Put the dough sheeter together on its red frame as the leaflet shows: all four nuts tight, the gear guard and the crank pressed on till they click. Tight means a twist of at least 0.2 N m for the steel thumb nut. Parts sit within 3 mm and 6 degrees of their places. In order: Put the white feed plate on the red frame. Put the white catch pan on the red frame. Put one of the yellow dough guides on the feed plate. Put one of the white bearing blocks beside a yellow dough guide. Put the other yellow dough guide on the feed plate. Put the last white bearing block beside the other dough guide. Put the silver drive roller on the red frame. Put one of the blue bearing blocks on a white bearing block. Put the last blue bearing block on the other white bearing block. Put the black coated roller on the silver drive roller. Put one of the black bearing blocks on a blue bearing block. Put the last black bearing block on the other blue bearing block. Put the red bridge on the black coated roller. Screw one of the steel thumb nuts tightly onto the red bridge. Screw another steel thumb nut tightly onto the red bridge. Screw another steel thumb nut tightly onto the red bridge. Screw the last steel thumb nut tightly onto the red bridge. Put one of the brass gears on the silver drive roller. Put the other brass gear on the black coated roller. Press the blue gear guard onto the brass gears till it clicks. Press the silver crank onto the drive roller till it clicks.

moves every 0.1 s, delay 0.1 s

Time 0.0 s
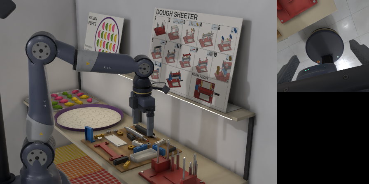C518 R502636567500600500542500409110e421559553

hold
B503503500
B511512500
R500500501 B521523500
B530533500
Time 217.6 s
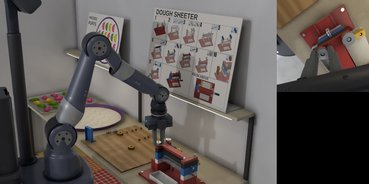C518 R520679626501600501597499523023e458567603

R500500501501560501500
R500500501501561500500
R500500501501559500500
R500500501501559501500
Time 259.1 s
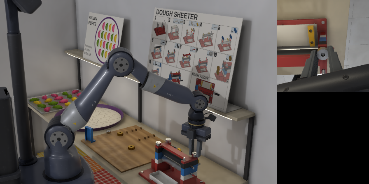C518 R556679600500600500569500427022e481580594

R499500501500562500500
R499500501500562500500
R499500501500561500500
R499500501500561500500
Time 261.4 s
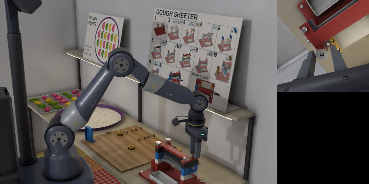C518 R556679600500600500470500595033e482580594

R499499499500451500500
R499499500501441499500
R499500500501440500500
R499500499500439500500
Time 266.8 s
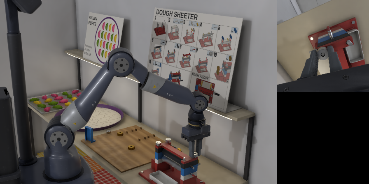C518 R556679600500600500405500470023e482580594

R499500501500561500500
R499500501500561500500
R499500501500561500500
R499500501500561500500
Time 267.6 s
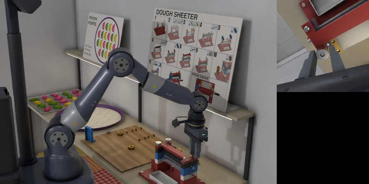C518 R556679600500600501466500594033e482580594

R499499500500501500500
hold
hold
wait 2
R500499499500476500500
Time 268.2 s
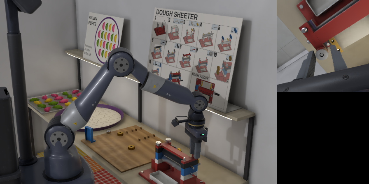C518 R556679600500600500470500595034e482580594

R500499499500451500500
R499500499500442500500
R499500500500441500500
R499499500500440500500
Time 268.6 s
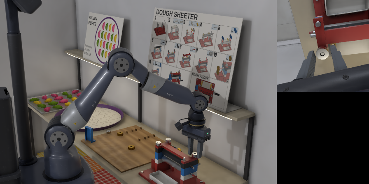C518 R556679600500600500423500564034e482580594

R499499500501440500500
R499499500501440500500
R499499499500441500500
R499499499500441499500
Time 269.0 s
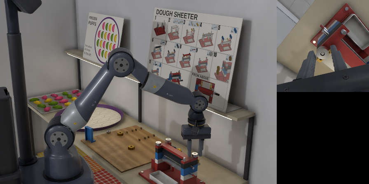C518 R556679600500600501402500480034e482580594

R499500500500439500500
R499500500500441500500
R500499500500441500500
R499499499500440500500
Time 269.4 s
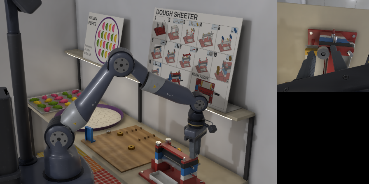C518 R556679600500600500454500411034e482580594

R499499499500440500500
R499500500500441500500
R500499500500440500500
R499499500500440500500
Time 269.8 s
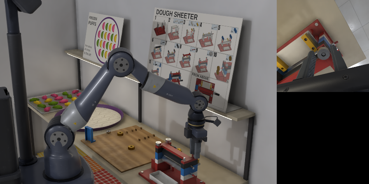C518 R556679600500600500539500408034e482580594

R499499499500439500500
R499500499500440500500
R499500500500444500482
R499499500500464500500
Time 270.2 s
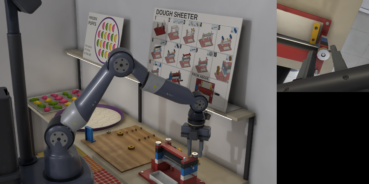C518 R556679600500600500596500474034e482580594

R499499500500486500500
R499499499500497500500
hold
hold
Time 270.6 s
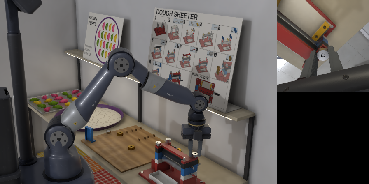C518 R556679600500600500600500506024e482580594

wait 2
R499499500500522500500
R499499500500545500500
R499499500500553500500
R499499500500553500500
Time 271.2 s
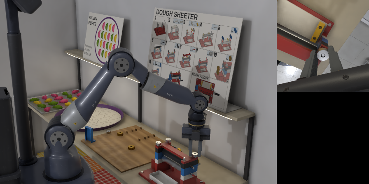C518 R556679600500600500597500474024e482580594

R498499500500552500500
R498499500500553500500
R498499500500554500500
R498499500500554500500
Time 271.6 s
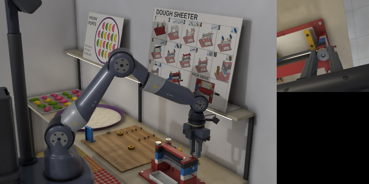C518 R556679600500600501550500413024e482580594

R498499500500554500500
R498499501500553500500
R497499501500553500500
R498499501500553500500
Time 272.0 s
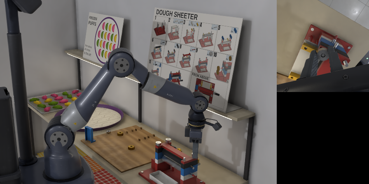C518 R556679600500600501471501404024e482580593

R498499502500554500500
R498499502500552500500
R498499502501544500500
R498499503501536500500
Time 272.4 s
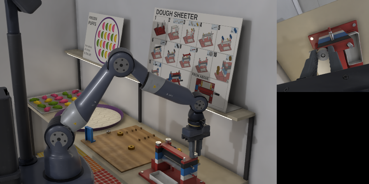C518 R556680599501600500408501460024e482580594

R499499502501533500500
R499499501500532500500
R499499500500531500504
R499499499500531500500
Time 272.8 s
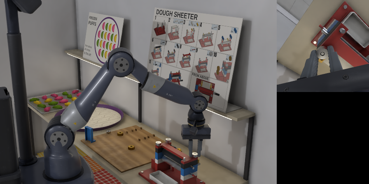C518 R556680600501600500400501508023e482580594

R499499499500532500500
R499499499500530500500
R498499500500523500500
R499499500500493500500
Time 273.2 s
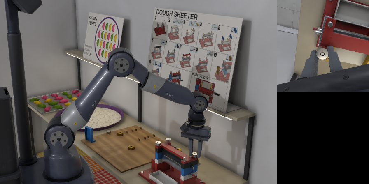C518 R556680600501600500411500546023e482580594

hold
hold
hold
hold
R499499500500500500510
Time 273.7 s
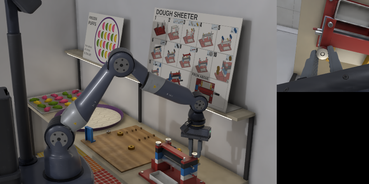C518 R556680600500600500409500541023e482580594

hold
hold
hold
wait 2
R499493499
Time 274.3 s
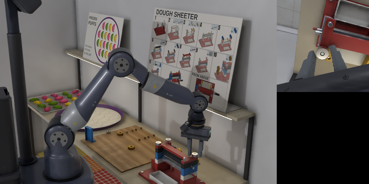C518 R556679600500600500409500541033e482580594

R499487499500499500500
R498488501500494500500
R496494505500489500500
R490497513500481500500
